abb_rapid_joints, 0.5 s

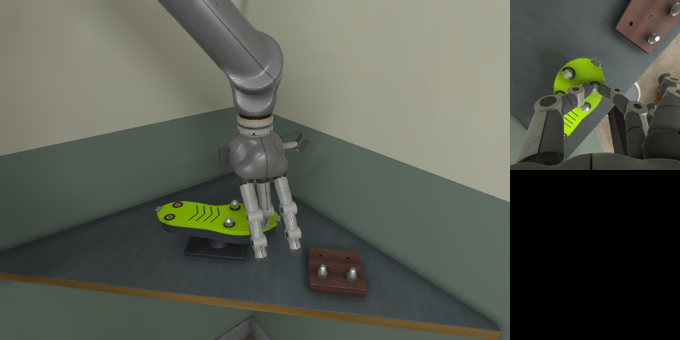R joints -47 48 -42 110 37 48 67, 558 125 103, 1 0 -100, -24 -97 -1, 10, tips 0 -18 175, 30 112 167, 0 15 178, -30 112 167. Torso joints 877. Base. Camera 294 -288 461, 47 75 -47, 84 -54 -1
MoveAbsJ [-47.4,48.5,-41.8,109.6,36.7,48.2,67.3], vmax, fine, tool0;
g_MoveTo 9.7;
Set_thumb [0.0,-17.6,175.0];
Set_index [30.3,111.8,166.6];
Set_middle [0.0,15.4,177.6];
Set_ring [-30.3,111.9,166.5];
Set_torso [876.7];
Set_base [0.0,0.0,0.0];

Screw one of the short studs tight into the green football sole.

MoveAbsJ [-47.8,49.5,-42.1,109.3,37.5,48.6,69.7], vmax, fine, tool0;
g_MoveTo 0.0;
Set_thumb [0.0,-14.6,174.4];
Set_index [30.3,111.7,166.7];
Set_middle [0.0,8.6,175.5];
Set_ring [-30.3,111.8,166.6];
